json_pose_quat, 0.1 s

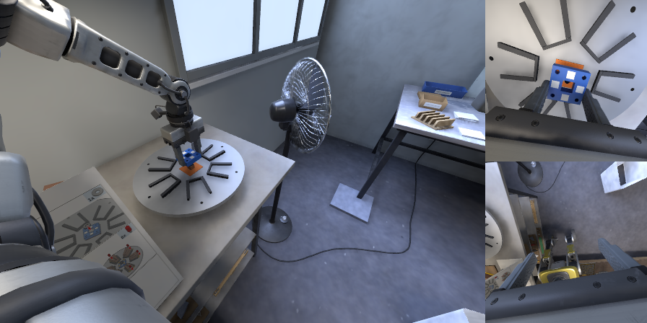R 375 -149 1286, 0 0 -100, 0 -100 0, 110. L 430 397 989, 0 -1 -100, 99 -16 0, 57. Base. Head 28 41. Camera 115 40 1351, 67 36 -65, 47 -88 0
{"right": {"position": [0.375, -0.149, 1.286], "rotation": [0.000, -1.000, 0.000, 0.000], "gripper": 0.110}, "left": {"position": [0.430, 0.397, 0.989], "rotation": [0.001, 0.761, 0.648, -0.003], "gripper": 0.057}, "base": [0.000, 0.000, 0.000], "head": [0.490, 0.708]}

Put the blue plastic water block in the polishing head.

{"left": {"position": [0.430, 0.397, 0.979], "gripper": 0.047}, "head": [0.489, 0.707]}
